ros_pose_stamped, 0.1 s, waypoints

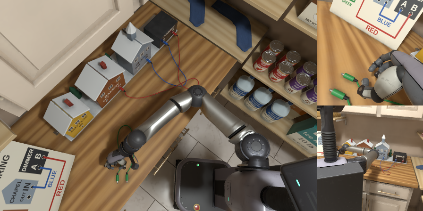R 571 -50 52, -9 51 -86, 99 9 -6, 10, tips 15 23 91, 15 55 92, 6 37 63, -8 34 55. Base. Camera 435 -30 989, -2 -32 -95, -100 -8 5
pose: {position: {x: 0.5713, y: -0.0504, z: 0.0522}, orientation: {x: -0.657, y: -0.705, z: -0.161, w: 0.216}}
gripper: {position: 0.0096}
thumb: {thumb_x: 0.0147, thumb_y: 0.0234, thumb_z: 0.0905}
index: {index_x: 0.0145, index_y: 0.0546, index_z: 0.0916}
middle: {middle_x: 0.0056, middle_y: 0.0366, middle_z: 0.0625}
ring: {ring_x: -0.0080, ring_y: 0.0342, ring_z: 0.0554}
base: {forward: 0.0000, left: 0.0000, turn_left: 0.000}

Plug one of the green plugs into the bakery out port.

pose: {position: {x: 0.5714, y: -0.0248, z: 0.0163}, orientation: {x: -0.658, y: -0.704, z: -0.162, w: 0.213}}
gripper: {position: 0.0094}
thumb: {thumb_x: 0.0146, thumb_y: 0.0236, thumb_z: 0.0905}
index: {index_x: 0.0144, index_y: 0.0544, index_z: 0.0916}
middle: {middle_x: 0.0056, middle_y: 0.0366, middle_z: 0.0627}
base: {forward: 0.0001, left: 0.0000, turn_left: 0.001}
